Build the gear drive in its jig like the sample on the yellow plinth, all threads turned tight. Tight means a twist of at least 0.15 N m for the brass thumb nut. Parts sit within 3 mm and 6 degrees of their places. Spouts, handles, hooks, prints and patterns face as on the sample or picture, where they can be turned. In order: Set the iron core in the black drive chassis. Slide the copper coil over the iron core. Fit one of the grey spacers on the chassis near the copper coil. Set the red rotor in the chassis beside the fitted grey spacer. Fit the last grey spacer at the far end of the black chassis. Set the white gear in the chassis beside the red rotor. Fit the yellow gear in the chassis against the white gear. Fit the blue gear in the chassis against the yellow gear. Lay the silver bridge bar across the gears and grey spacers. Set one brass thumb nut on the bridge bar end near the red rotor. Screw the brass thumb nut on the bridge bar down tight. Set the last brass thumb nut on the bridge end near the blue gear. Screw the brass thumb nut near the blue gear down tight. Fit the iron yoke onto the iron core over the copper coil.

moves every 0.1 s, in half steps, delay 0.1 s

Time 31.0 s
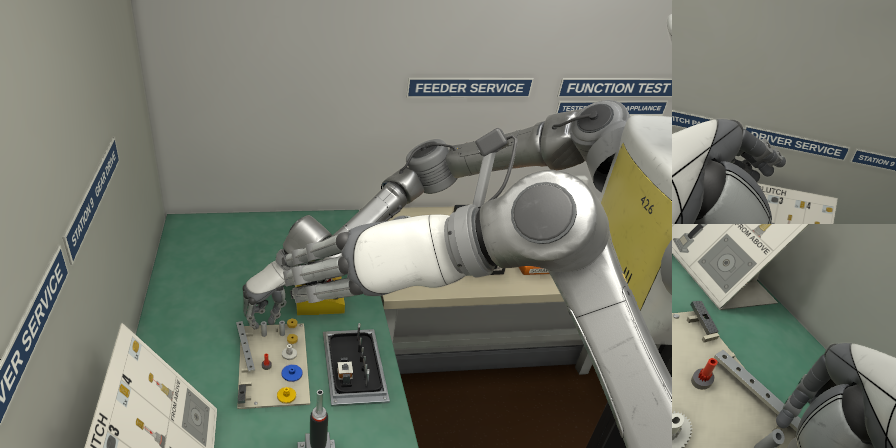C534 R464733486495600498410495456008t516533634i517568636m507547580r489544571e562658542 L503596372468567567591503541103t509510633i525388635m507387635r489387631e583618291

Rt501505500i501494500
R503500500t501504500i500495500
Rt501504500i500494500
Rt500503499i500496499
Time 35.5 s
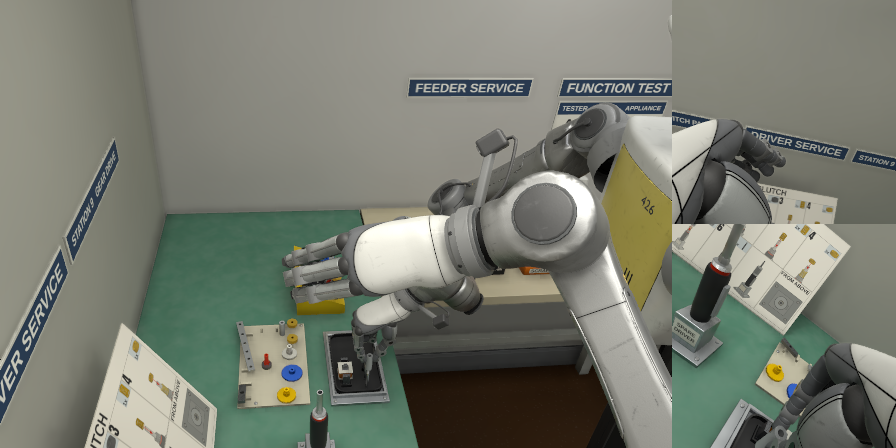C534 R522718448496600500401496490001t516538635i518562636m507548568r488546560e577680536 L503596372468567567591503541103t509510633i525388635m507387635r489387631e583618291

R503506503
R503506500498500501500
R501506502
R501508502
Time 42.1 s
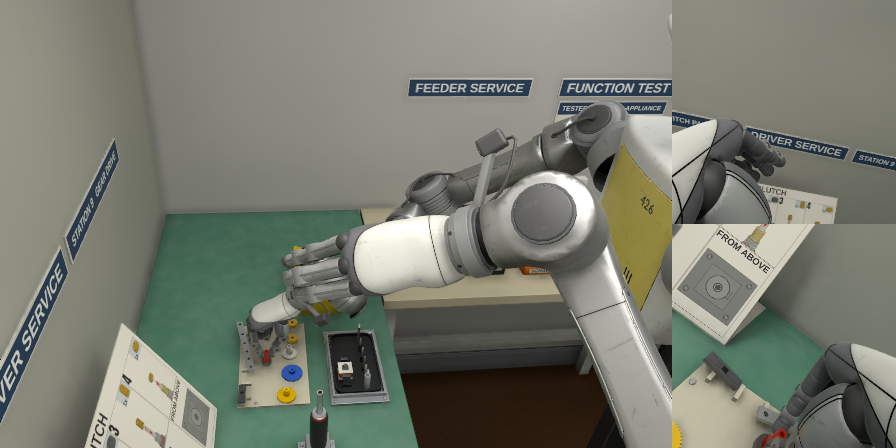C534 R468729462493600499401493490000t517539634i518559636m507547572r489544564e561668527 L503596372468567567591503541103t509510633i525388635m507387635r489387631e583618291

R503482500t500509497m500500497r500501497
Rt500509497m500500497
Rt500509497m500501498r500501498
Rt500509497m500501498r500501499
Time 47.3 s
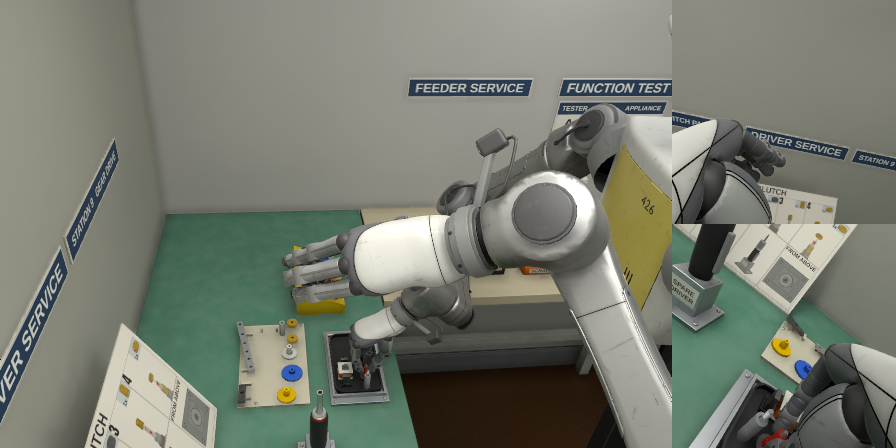C534 R522733454494600500401494490000t516538634i517560635m507548568r489546560e583683539 L503596372468567567591503541103t509510633i525388635m507387635r489387631e583618291

Rt500499500i500501500
Rt500497500i500503500
Rt499496500i499506500m500499503r500499503
Rm500500505r500498506
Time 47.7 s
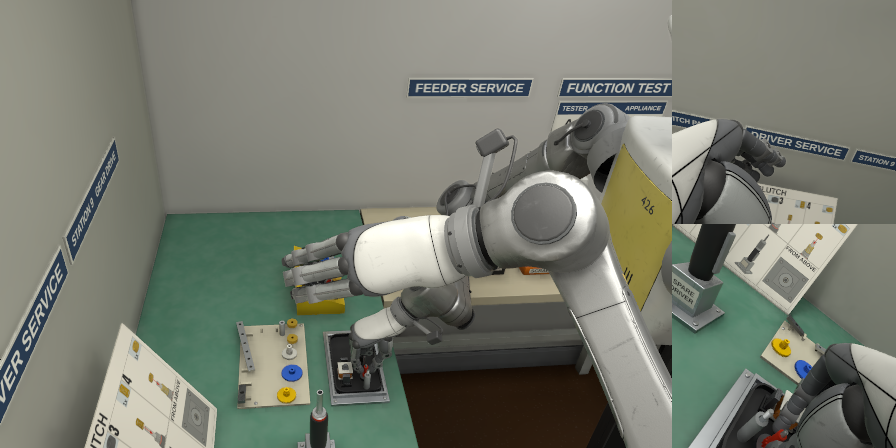C534 R522733454494600500401494490003t516536634i517563635m507548568r489546560e583683539 L503596372468567567591503541103t509510633i525388635m507387635r489387631e583618291

Rt500499500m500497506r500498508
R501496502m500499507r500498507
R501484502m500501505r500499505
R500470503t500498500i500502500m500501504
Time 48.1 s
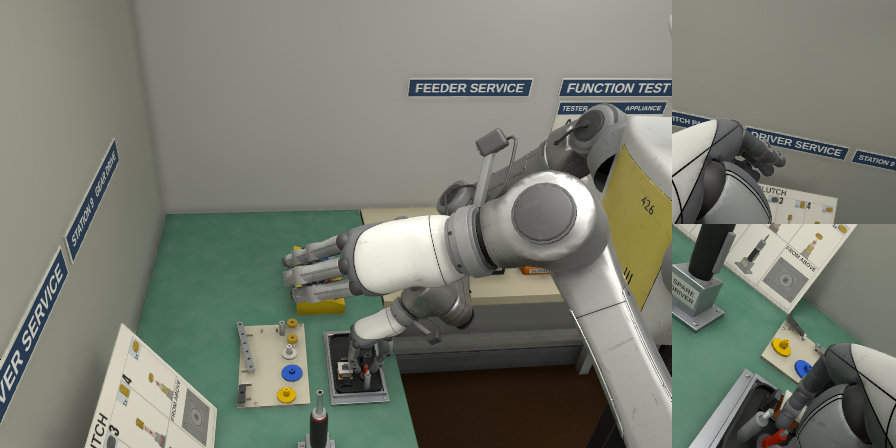C534 R522731454494600500401494490007t516534634i517567636m507546577r489543570e583682539 L503596372468567567591503541103t509510633i525388635m507387635r489387631e583618291

R488452513t500497500i500503500e479474512
R467442526m500500502e470460520
R439456546m500500502e469454529
R417478560499500498500e475456532
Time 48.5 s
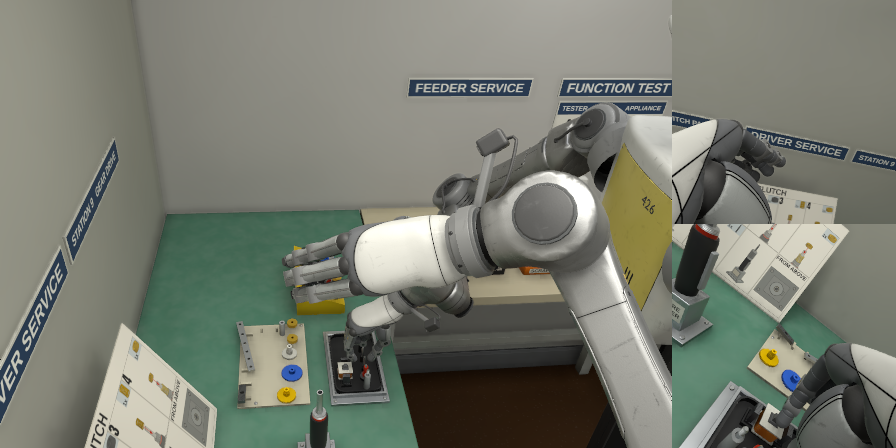C534 R517723457494600500401494490011t515531634i517570636m507547579r489543571e578676543 L503596372468567567591503541103t509510633i525388635m507387635r489387631e583618291

R406492569e478456529
R405496570e480458522
R406498569e480462517
R408498567e478466511
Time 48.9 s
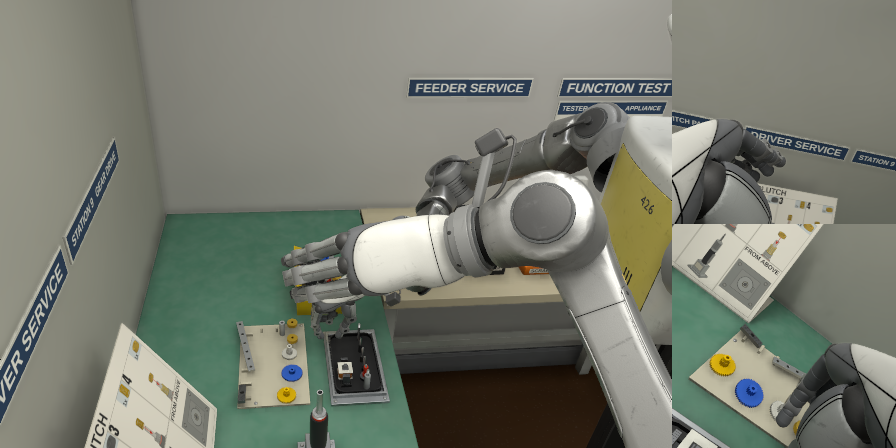C534 R497721471495600500401495490011t515531634i517570636m507547580r489543571e574667548 L503596372468567567591503541103t509510633i525388635m507387635r489387631e583618291

R409502566e477470504
R414510562498500501500e476476497
R433522548
R457530533
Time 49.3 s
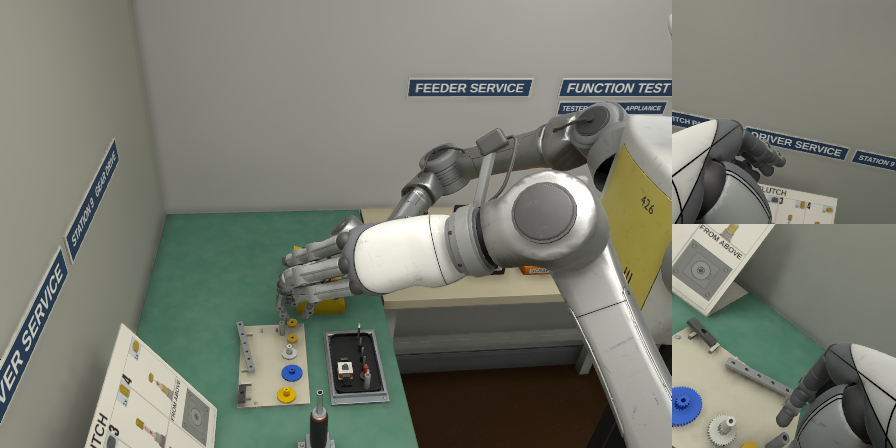C534 R479723484495600499401495490011t515531634i517570636m507547580r489543571e570661549 L503596372468567567591503541103t509510633i525388635m507387635r489387631e583618291

R482526515
R497516505
hold
hold
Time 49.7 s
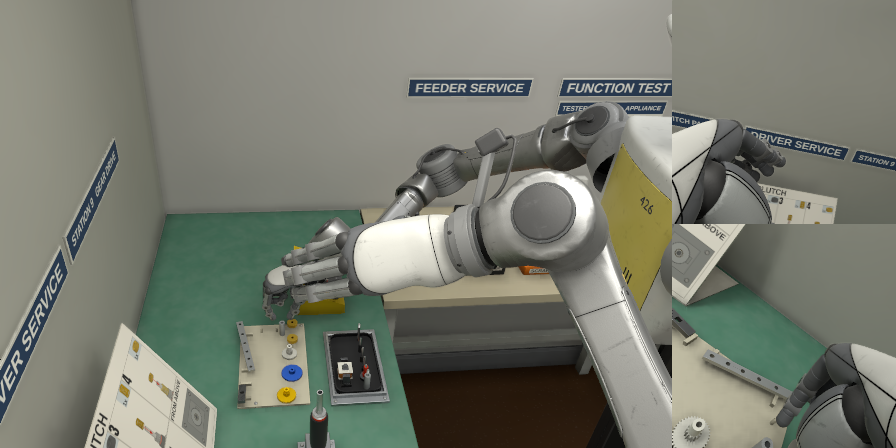C534 R475728487495600499401495490011t515531634i517570636m507547580r489543571e569663547 L503596372468567567591503541103t509510633i525388635m507387635r489387631e583618291

hold
R501508502
R501516502
R503520500
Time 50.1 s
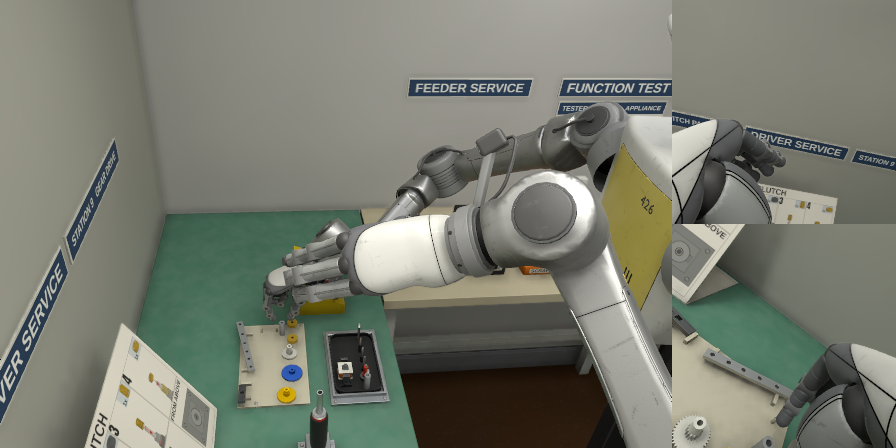C534 R475730487495600499401495490011t515531634i517570636m507547580r489543571e570664547 L503596372468567567591503541103t509510633i525388635m507387635r489387631e583618291

R503522500t500501500i500498500
R503518500t501504500i500495500
R501512502i500495500
Rt500504500i500494500
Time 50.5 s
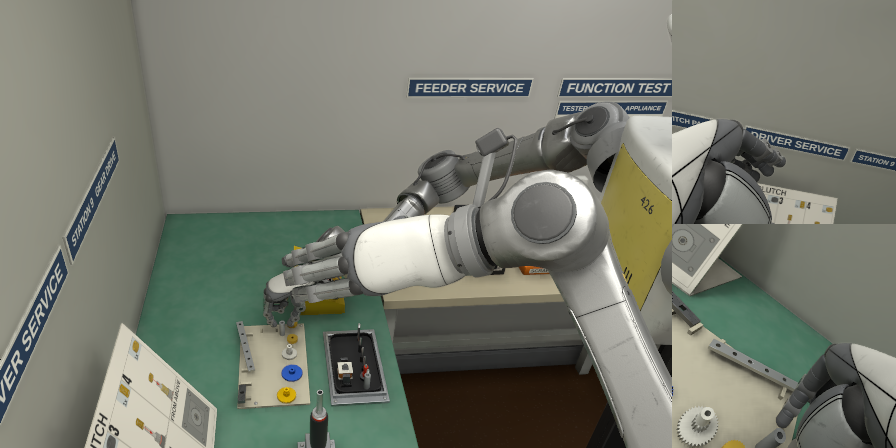C534 R475733487495600499401495490007t516533634i517567636m507547580r489543571e570666545 L503596372468567567591503541103t509510633i525388635m507387635r489387631e583618291

Rt500503500i500494500
Rt501503500i501494500
Rt500501500
Rt500503499i501495498m500500499
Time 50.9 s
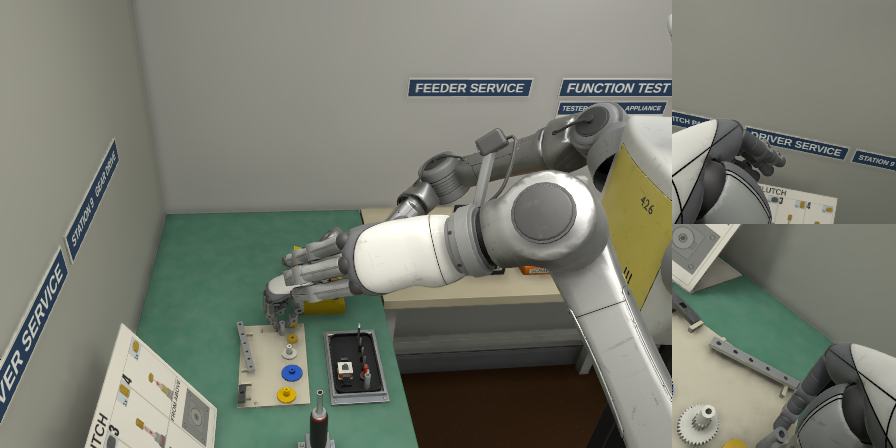C534 R474734487495600499401495490002t516536634i517562636m507547580r489543571e570666545 L503596372468567567591503541103t509510633i525388635m507387635r489387631e583618291

Rt500508498i501492497m500500497r500501497
Rt501509497m500500496r500500497
Rt501510497i501492497r500500497
R503494500t501510497m500500497r500500497
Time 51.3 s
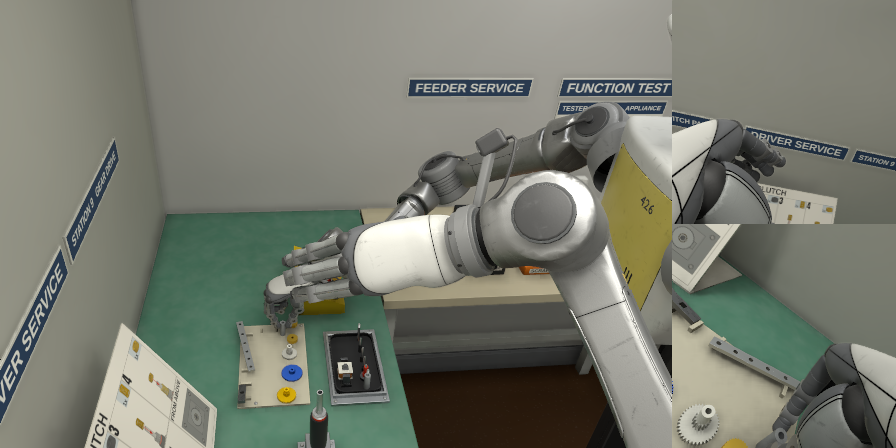C534 R474734487495600499401495490001t516536634i517561635m507547577r489544568e570666545 L503596372468567567591503541103t509510633i525388635m507387635r489387631e583618291

R503486500t501509498m500500497r500500497
R501474502t501508498m500500497r500500497
R501464502t501508498m500500497r500501497
R501470502
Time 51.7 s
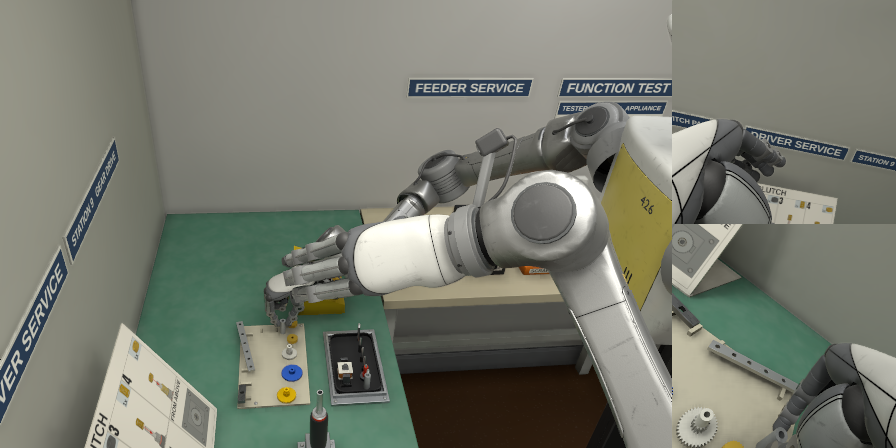C534 R475729487495600499401495490001t516536634i517561635m507547573r489544564e570664547 L503596372468567567591503541103t509510633i525388635m507387635r489387631e583618291

R503482500t501509498m500500497r500501497
R503492500
Ri501492498m500500497r500501498
R501498502
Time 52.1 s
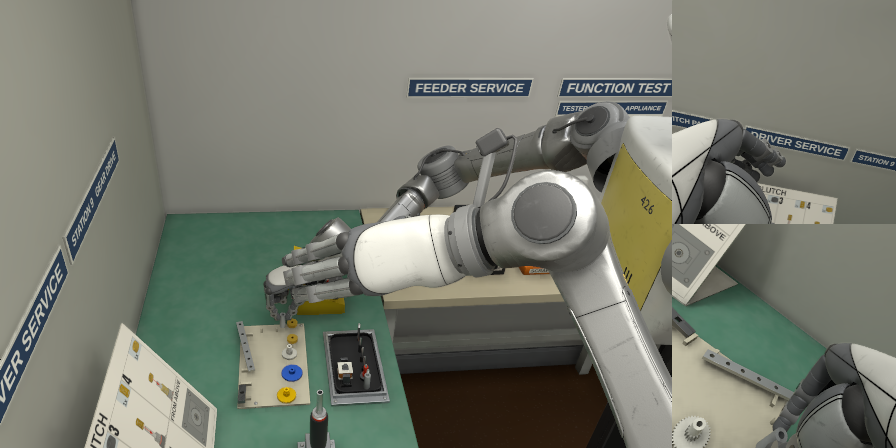C534 R475727487495600499401495490001t516536634i517561635m507547571r489545561e570663547 L503596372468567567591503541103t509510633i525388635m507387635r489387631e583618291

Rt501509497m500501498r500502499
R501496502
R503484500
R506470500e492480509
